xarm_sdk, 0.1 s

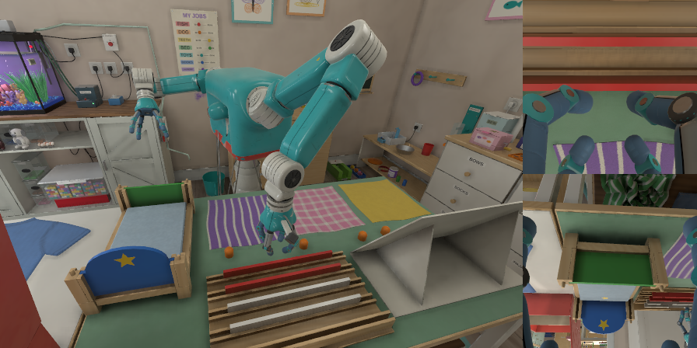R 396 7 226, 7 55 -83, -62 67 40, 126, tips 0 -73 123, 72 0 123, 0 72 123, -72 0 123. L 158 579 91, 1 -1 -100, 83 56 0, 39, tips 0 26 124, 26 0 123, 0 -26 123, -26 0 124. Base. Camera 386 953 546, -38 -78 -50, -91 42 3
right.set_servo_cartesian([395.8, 7.5, 226.0, 154.5, 23.2, -147.9])
right.set_gripper_position(850)
right.move_thumb(0.0, -72.6, 123.2)
right.move_index(72.4, 0.0, 123.3)
right.move_middle(0.0, 72.4, 123.3)
right.move_ring(-72.4, 0.0, 123.3)
left.set_servo_cartesian([158.1, 579.3, 90.7, 179.8, 0.7, 124.1])
left.set_gripper_position(261)
left.move_thumb(0.0, 25.8, 123.6)
left.move_index(25.8, 0.0, 123.2)
left.move_middle(0.0, -26.3, 123.5)
left.move_ring(-25.6, 0.0, 123.6)
base.move(0.0, 0.0, 0.0)

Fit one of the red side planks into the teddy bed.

right.set_servo_cartesian([396.1, 7.4, 226.0, 154.5, 23.1, -147.9])
left.set_servo_cartesian([144.8, 588.7, 60.4, 179.9, 0.6, 124.0])
left.move_index(26.5, 0.0, 123.0)
left.move_middle(0.0, -27.0, 122.9)
left.move_ring(-25.5, 0.0, 123.6)
